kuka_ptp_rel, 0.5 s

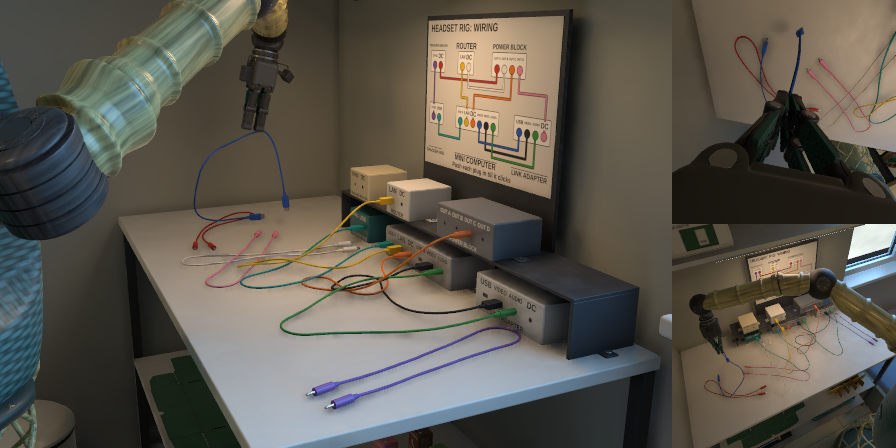R joints 120 5 40 52 -25 -83 72, 938 -20 258, -14 15 -98, -74 -67 0, 3. Torso joints 559. Camera -560 -874 464, 89 38 -26, 39 -92 -1

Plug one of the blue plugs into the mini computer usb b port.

PTP_REL {A1 -0.51, A2 0.73, A3 -0.89, A4 5.29, A5 -0.22, A6 5.19, A7 0.84}
GRIP(0.2)
SET_torso({t1 1.0})
